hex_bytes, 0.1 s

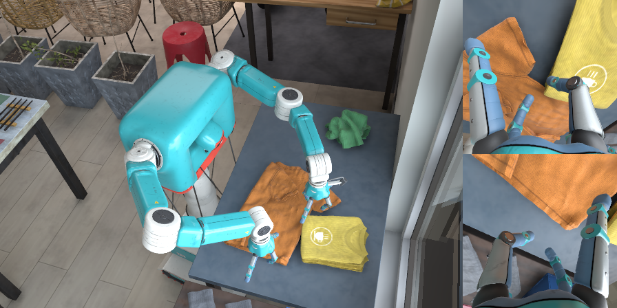R -47 1289 698, 0 100 0, 84 0 -54, 29, tips 0 -21 123, 92 0 112, 0 21 123, -96 0 108. L 152 1287 892, 0 100 -1, 78 0 -62, 34, tips 0 23 123, 94 0 110, 0 -24 124, -94 0 111. Base. Camera 1369, -9 74 67, 99 12 0

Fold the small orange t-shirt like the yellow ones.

86183A8017FF7FF7EBC5D8008008008008008008008008008008008008727EE8057F880387FD54800800800800800800800800800800800800800800800
